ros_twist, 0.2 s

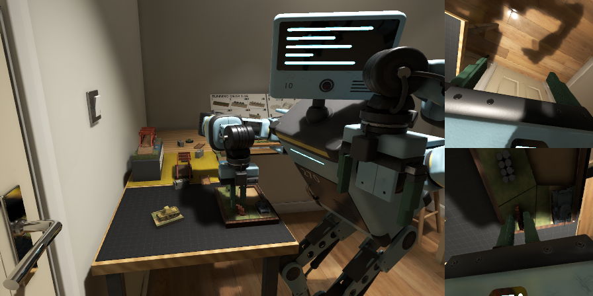R 441 17 51, 0 1 -100, -98 20 0, 17. L 369 394 230, 0 0 -100, 0 100 0, 110. Base. Camera 753 689 442, -35 -89 -28, -93 36 0

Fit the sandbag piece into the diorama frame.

right_twist: {linear: {x: -0.021, y: -0.077, z: 0.171}, angular: {x: 0.00, y: 0.00, z: -0.51}}
right_gripper: {position: 0.017}
left_twist: {linear: {x: 0.000, y: 0.000, z: 0.000}, angular: {x: 0.00, y: 0.00, z: 0.00}}
left_gripper: {position: 0.110}
cmd_vel: {linear: {x: 0.000, y: 0.000}, angular: {z: 0.00}}
